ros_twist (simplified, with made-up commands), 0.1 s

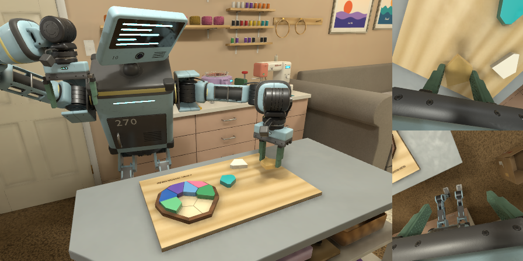R 389 -165 1142, 0 0 -100, 0 -100 0, 110. L 540 438 931, 0 0 -100, -87 -49 0, 49. Camera 1156 67 1302, -92 18 -35, 21 98 -3

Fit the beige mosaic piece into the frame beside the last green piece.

right_twist: {linear: {x: 0.000, y: 0.000, z: 0.000}, angular: {x: 0.00, y: 0.00, z: 0.00}}
right_gripper: {position: 0.110}
left_twist: {linear: {x: 0.095, y: -0.242, z: 0.043}, angular: {x: 0.00, y: -0.01, z: -0.51}}
left_gripper: {position: 0.040}
